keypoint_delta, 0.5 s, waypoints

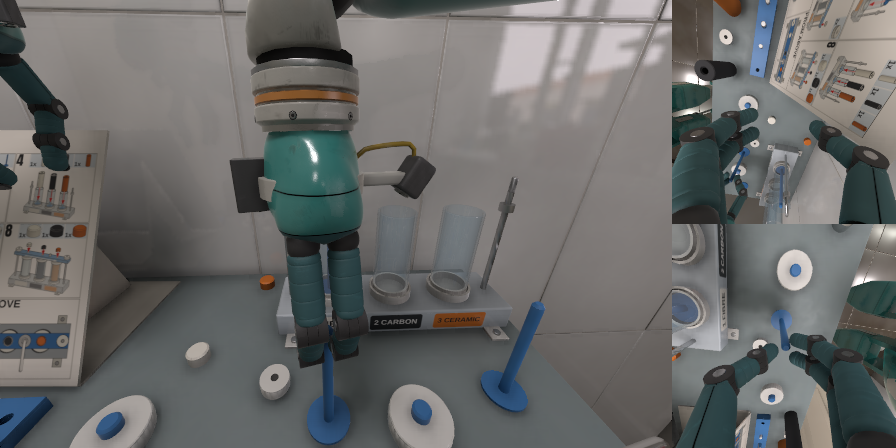R -14 152 145, 2 100 -6, 26 -6 -96, 11, tips 0 -15 145, 12 14 147, -12 13 147. L -284 34 221, 0 100 0, -24 0 97, 56, tips 0 37 145, 12 -36 147, -12 -35 146. Base. Camera 1076, 0 39 92, 100 0 0

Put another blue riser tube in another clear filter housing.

R500500500503499489497500511t500506499i500495499m500493499 Lt500500500i500500500m500500500
